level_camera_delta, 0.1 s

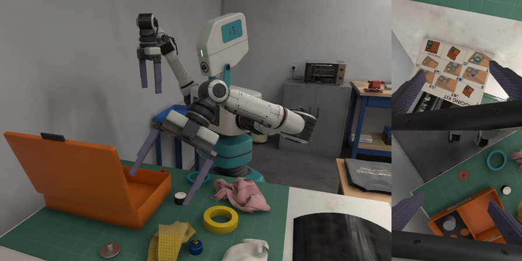R -190 240 1184, 0 100 0, 54 0 -84, 128. L -86 340 566, -49 73 -48, 87 45 -21, 128. Base. Camera 629, 0 34 94, 100 1 0

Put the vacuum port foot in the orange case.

R500500500 L496511504513493506500 B500500500
